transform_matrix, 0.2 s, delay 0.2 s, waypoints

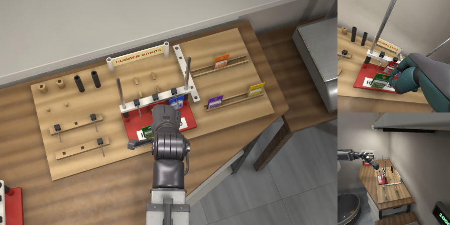R 622 -221 163, 9 7 -99, 90 -42 5, 0, tips 17 46 119, 22 59 122, 6 38 87, -9 31 78, -18 32 70. Camera 230 -79 1324, 33 -15 -93, -39 -92 1
matrix: 0.418 0.904 0.090 0.622 0.902 -0.425 0.075 -0.221 0.106 0.050 -0.993 0.163; gripper: 0.000; thumb: 0.017 0.046 0.119; index: 0.022 0.059 0.122; middle: 0.006 0.038 0.087; ring: -0.009 0.031 0.078; little: -0.018 0.032 0.070

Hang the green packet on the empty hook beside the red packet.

matrix: 0.421 0.902 0.093 0.652 0.900 -0.429 0.081 -0.210 0.113 0.049 -0.992 0.156; thumb: 0.018 0.056 0.115; index: 0.021 0.055 0.121; middle: 0.006 0.036 0.086; ring: -0.009 0.031 0.077
